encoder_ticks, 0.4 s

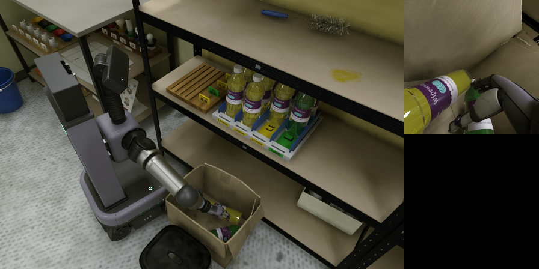R joints 54 79 57 105 -15 59 -31, 320 -416 95, 18 -11 -98, 67 -71 20, 81, tips 13 -8 104, 18 85 106, 3 86 106, -11 87 102. Torso joints 196. Base. Camera -167 -947 1521, 39 55 -74, 82 -58 0
2663,2946,2692,3241,1882,2717,1693,81,13,-8,104,18,85,106,3,86,106,-11,87,102,196,0,0,2048

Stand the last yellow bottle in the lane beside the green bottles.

2683,2988,2669,3191,1644,2536,1694,81,12,-8,104,18,86,105,3,86,106,-11,87,102,196,0,0,2048
